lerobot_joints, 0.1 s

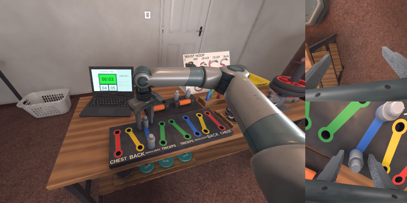R joints 93 30 -89 109 93 -92 56, 554 -98 49, 0 -1 -100, -40 92 -1, 60. L joints 12 111 2 108 114 -97 17, 401 571 223, 0 0 -100, 0 100 0, 128. Torso joints 500. Base. Head -15 36. Camera 138 -22 500, 78 -22 -59, -27 -96 0
{"right_j1.pos": 93.1, "right_j2.pos": 29.7, "right_j3.pos": -88.7, "right_j4.pos": 109.2, "right_j5.pos": 93.3, "right_j6.pos": -92.1, "right_j7.pos": 56.0, "right_grip.pos": 47, "left_j1.pos": 11.6, "left_j2.pos": 110.8, "left_j3.pos": 2.0, "left_j4.pos": 107.6, "left_j5.pos": 113.9, "left_j6.pos": -96.7, "left_j7.pos": 17.2, "left_grip.pos": 100, "t1.pos": 499.7, "forward.pos": 0.0, "left.pos": 0.0, "turn_left.pos": 0.0, "pan.pos": -15.5, "tilt.pos": 36.1}

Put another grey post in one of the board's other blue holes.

{"right_j1.pos": 93.5, "right_j2.pos": 29.7, "right_j3.pos": -88.4, "right_j4.pos": 109.2, "right_j5.pos": 93.7, "right_j6.pos": -92.4, "right_j7.pos": 56.1, "right_grip.pos": 47, "left_j1.pos": 11.7, "left_j2.pos": 110.8, "left_j3.pos": 2.0, "left_j4.pos": 107.6, "left_j5.pos": 113.9, "left_j6.pos": -96.7, "left_j7.pos": 17.2, "left_grip.pos": 100, "t1.pos": 499.7, "forward.pos": 0.0, "left.pos": -0.2, "turn_left.pos": 0.0, "pan.pos": -15.4, "tilt.pos": 36.1}
